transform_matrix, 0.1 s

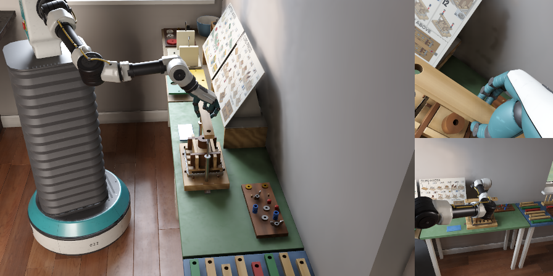R 435 -683 265, 0 0 -100, 94 -33 0, 32, tips 15 23 124, 24 70 125, 6 70 125, -10 43 56, -22 42 51. Base. Camera -247 -2023 1195, 38 73 -57, 90 -44 3
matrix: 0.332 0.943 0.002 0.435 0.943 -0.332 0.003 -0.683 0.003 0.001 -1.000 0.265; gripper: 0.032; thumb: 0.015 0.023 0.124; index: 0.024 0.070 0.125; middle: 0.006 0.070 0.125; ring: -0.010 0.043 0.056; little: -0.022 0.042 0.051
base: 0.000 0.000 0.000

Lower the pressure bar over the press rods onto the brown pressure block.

matrix: 0.331 0.944 0.000 0.434 0.944 -0.331 0.000 -0.683 0.000 0.000 -1.000 0.252; gripper: 0.017; thumb: 0.016 0.034 0.122; index: 0.023 0.063 0.124; middle: 0.006 0.064 0.124; little: -0.021 0.041 0.051
